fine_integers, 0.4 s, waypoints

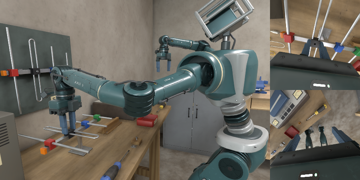R 457 -85 305, 0 0 -100, 0 -100 0, 110. L 335 646 120, -1 0 -100, 44 -90 0, 29. Base. Camera -249 823 366, 74 -65 -18, -67 -75 -2
45716,-8508,30492,-31404,12,-9,11000,33502,64587,12029,-30598,-7082,158,2878,0,0,0

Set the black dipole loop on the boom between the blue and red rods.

45749,-8472,30510,-31409,13,-2,11000,33503,64593,12029,-30635,-7095,192,3978,-10,1,0
